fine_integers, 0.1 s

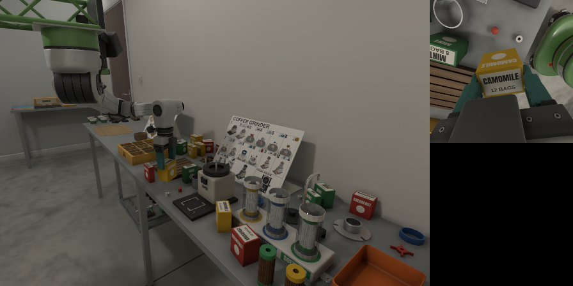R 601 -9 121, 0 0 -100, -88 -48 0, 65. Base. Camera 228 -823 483, 58 76 -30, 80 -60 1
60055,-904,12097,27024,-16005,-15,6509,0,0,0

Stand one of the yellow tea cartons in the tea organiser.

60903,1405,16596,28250,-13732,-12,6213,1,-1,-2
